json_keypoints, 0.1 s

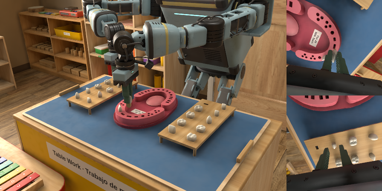R 457 -206 97, 0 0 -100, 100 0 0, 29. L 643 15 123, -1 0 -100, 97 26 -1, 13. Base. Camera 1343 658 586, -70 -57 -43, -62 79 -5
{"right": {"points": [456.5, -205.9, 217.3, 432.3, -205.9, 97.3, 481.1, -206.1, 97.4]}, "left": {"points": [643.4, 14.7, 242.6, 658.5, 19.3, 122.6, 626.9, 10.8, 122.7]}, "base": [0.0, 0.0, 0.000]}

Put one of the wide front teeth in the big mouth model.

{"right": {"points": [455.5, -206.6, 216.6, 431.0, -207.0, 96.6, 479.7, -206.9, 96.5]}, "left": {"points": [645.7, 14.9, 241.5, 659.2, 18.7, 121.6, 632.5, 11.4, 121.5]}}
